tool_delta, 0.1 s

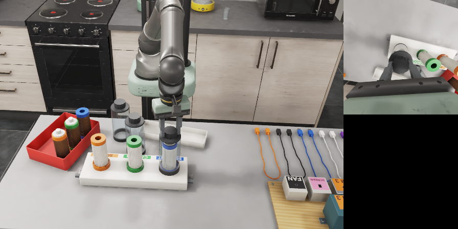R 13 703 865, 0 100 0, -97 0 -26, 42. Base. Camera 911, 1 59 81, 100 -2 0

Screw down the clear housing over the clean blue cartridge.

R501501500499499503524 B500500500
